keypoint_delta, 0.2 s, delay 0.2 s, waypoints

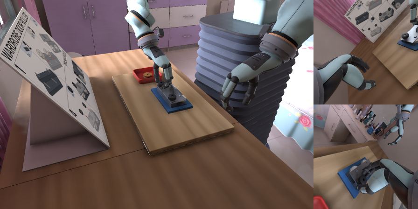R 15 333 628, 0 100 0, 57 0 -82, 28, tips 12 19 104, 20 60 105, 5 60 106. L 173 262 398, 0 100 0, 93 0 37, 33, tips 13 -16 105, 20 -62 105, 5 -62 105. Base. Camera 392, 0 55 83, 100 0 0

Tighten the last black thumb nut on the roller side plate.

R498500500508500489492500511t500507500i500494500m500494499 L501500500503501502495500498t500500500i500500500m500500500 B500500500
